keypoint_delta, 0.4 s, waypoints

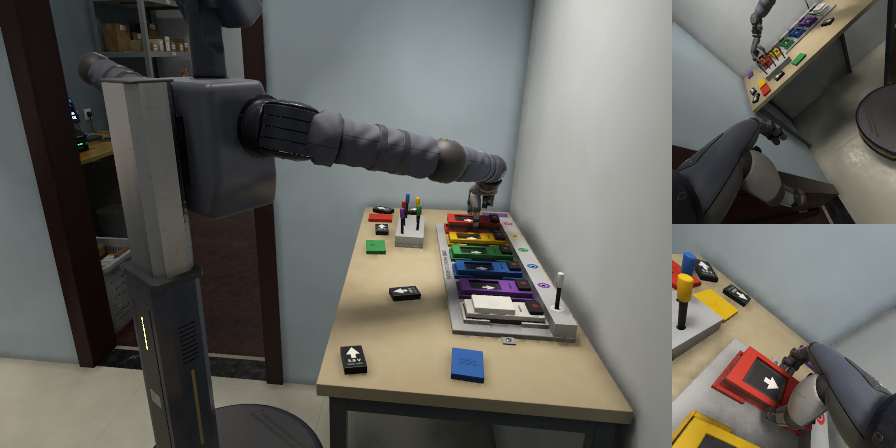R 413 471 1338, 2 99 11, 14 -11 98, 52, tips 15 10 125, 23 77 126, 6 77 125, -10 43 56, -22 42 51. L -367 362 1542, 0 100 1, -97 0 22, 79, tips 15 0 125, 23 -94 126, 6 -94 126, -10 -40 66, -21 -39 60. Base. Camera 1346, 0 34 94, 100 1 0

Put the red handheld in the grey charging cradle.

R496508503509498513504501484t502536492i498481496m499482495r500500500l501500500 L499500500497500501505500499i500500500m500500500r500500500l500500499 B500500500
